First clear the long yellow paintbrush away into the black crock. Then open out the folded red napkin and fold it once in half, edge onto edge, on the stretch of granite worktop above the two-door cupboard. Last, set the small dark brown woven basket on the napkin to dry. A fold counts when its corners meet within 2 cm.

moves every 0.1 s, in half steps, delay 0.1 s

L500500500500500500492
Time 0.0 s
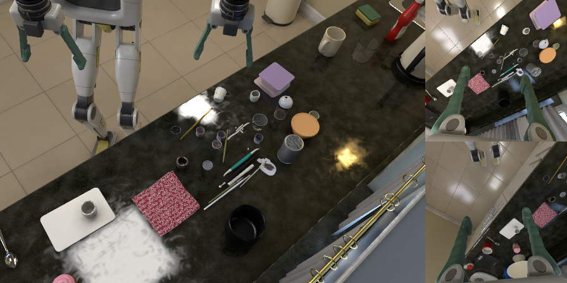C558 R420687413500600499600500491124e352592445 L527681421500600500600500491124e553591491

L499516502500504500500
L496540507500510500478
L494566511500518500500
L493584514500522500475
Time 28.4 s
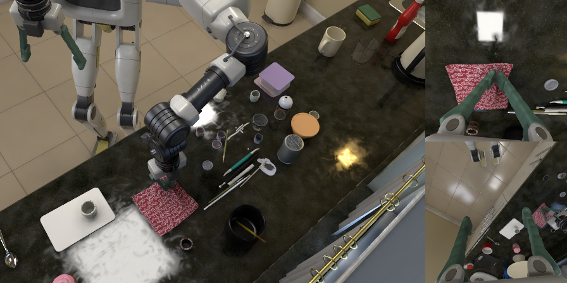C558 R420687413500600499600500491124e352592445 L494766366500600500585500553002e540665415

hold
hold
hold
hold
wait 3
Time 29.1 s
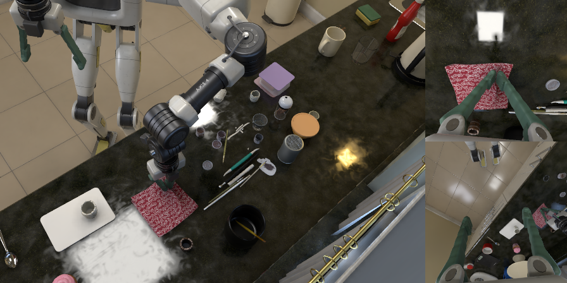C558 R420687413500600499600500491124e352592445 L494766365500600500585500553002e539665415

L498484499
L495466497e500492500
L493456496e500494500
L491460495e495494497
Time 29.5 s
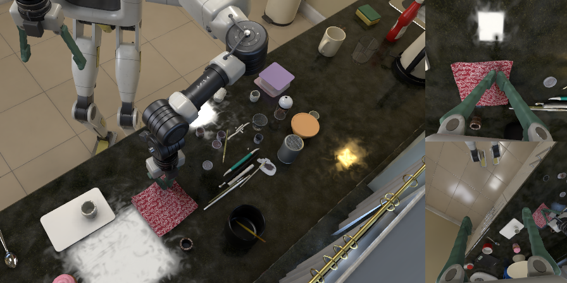C558 R420687413500600500600500491124e352592445 L493762365500600500585500553002e539663415

L494472494e495494497
hold
L500500500
hold
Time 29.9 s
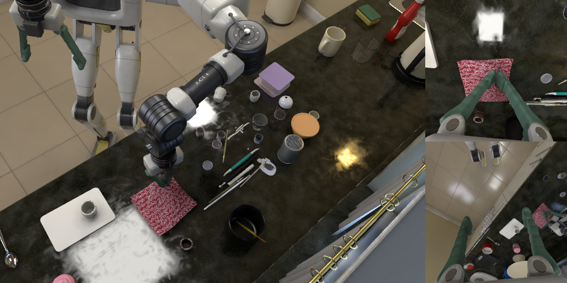C558 R420687413500600500600500491124e352592445 L492757364501600500585499553002e539663414

hold
hold
hold
hold
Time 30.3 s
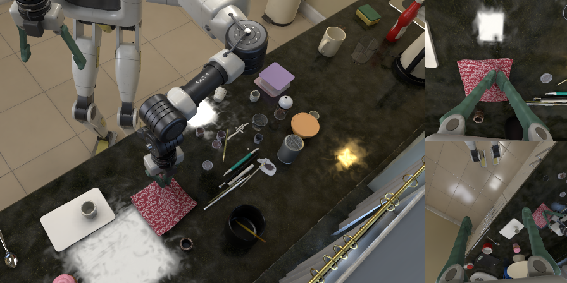C558 R420687413500600499600500491124e352592445 L492757364500600500585500553002e539663414

hold
hold
hold
hold
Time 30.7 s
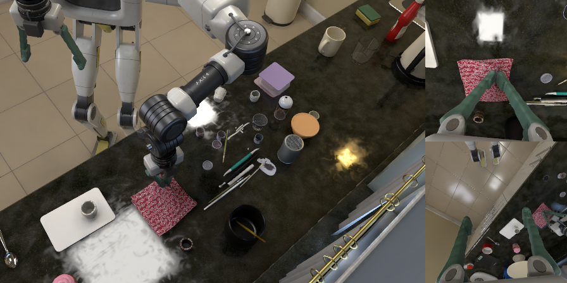C558 R420687413500600499600500491124e352592445 L492757364500600500585500553002e539663414

hold
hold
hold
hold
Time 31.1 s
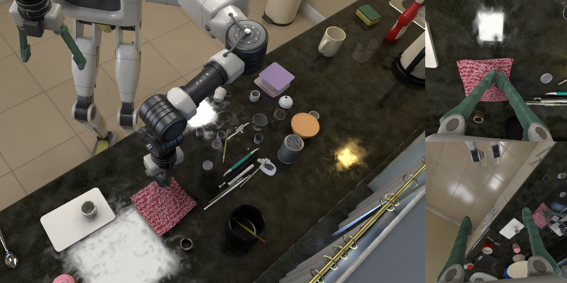C558 R420687413500600500600500491124e352592445 L492757364500600500585500553002e539663414

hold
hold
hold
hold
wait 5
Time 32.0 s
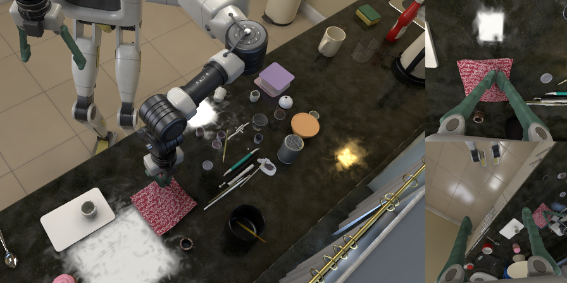C558 R420687413500600500600500491124e352592445 L492757364500600500585500553002e539663414

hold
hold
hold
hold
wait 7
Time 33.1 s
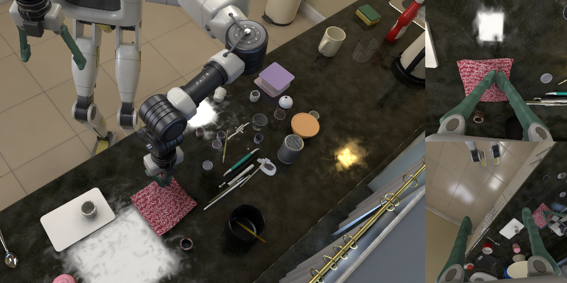C558 R420687413500600500600500491124e352592445 L492757364500600500585500553002e539663414

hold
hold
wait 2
R491502500501508494497 L498488499497508501500e504486502
R483506498504516488492 L495474497495518502500e508466506
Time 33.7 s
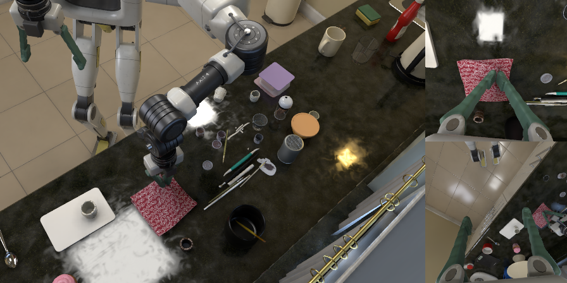C558 R420687413500600500600500491124e352592445 L492757364500600500585500553002e539663414

R474508498507522483500 L491462495490526502500e514454512
R470508498507526479495 L492458494490530502500e513448514
R468510497508530477500 L492458494490530502500e511452513
R468510497509530475495 L492456494490530502500e510452515
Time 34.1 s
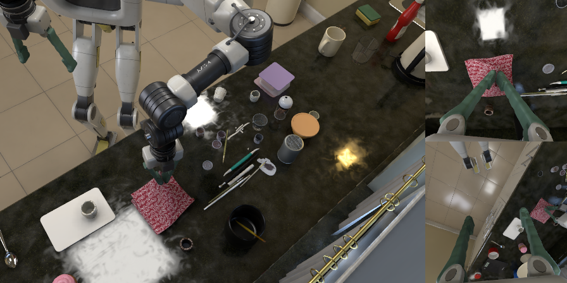C558 R415689412512599502596489476111e337597441 L491750363499600494593503537002e541654416

R469510495509528475500 L492456494487530502500e514450516
R471508496508528477495 L492454494487532502500e516454522
R470510498508530477500 L493456496490532502500e517466518
R470508498508530477495 L494456494490530502500
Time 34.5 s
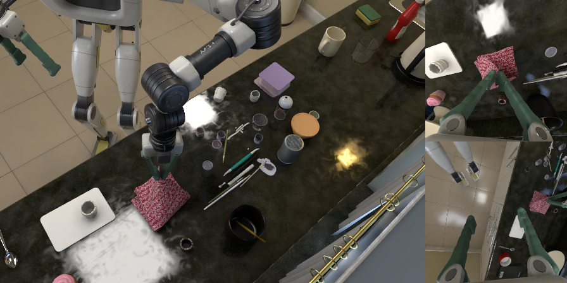C558 R409691411530595503585475455101e315606438 L489741362495599485599507515002e544644420

R472508494508528477500 L492456494490530502500
R473512490509528478495 L492458494488530501500
R481512485510528476500 L492456494488532501500
R491514479513526475495 L492456494489532503500
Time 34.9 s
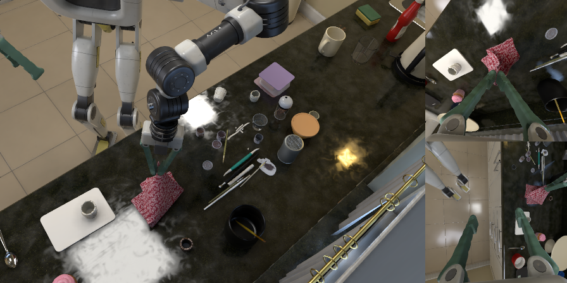C558 R402693410546589500568465436091e297617440 L487731361491597479599508491002e547639424

R502518471513524475500 L494454494489530503500
R511520463516524474496 L494454494489530503500
R522520455518522474500 L494450494489532503500
R527524449518520474496 L495450497491532504500e520492522
